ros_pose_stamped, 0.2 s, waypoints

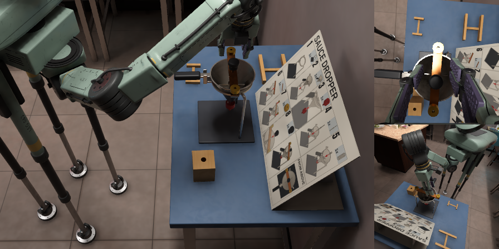R 678 174 1160, -16 28 -95, 86 51 0, 50. Base. Camera 934 -579 1859, -29 54 -79, 90 44 -3
pose: {position: {x: 0.6777, y: 0.1738, z: 1.1599}, orientation: {x: -0.490, y: -0.857, z: -0.081, w: 0.139}}
gripper: {position: 0.0496}
base: {forward: 0.0000, left: 0.0000, turn_left: 0.000}

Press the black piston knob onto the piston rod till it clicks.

pose: {position: {x: 0.6595, y: 0.2223, z: 1.1685}, orientation: {x: -0.487, y: -0.858, z: -0.081, w: 0.143}}
base: {forward: -0.0006, left: 0.0004, turn_left: 0.000}
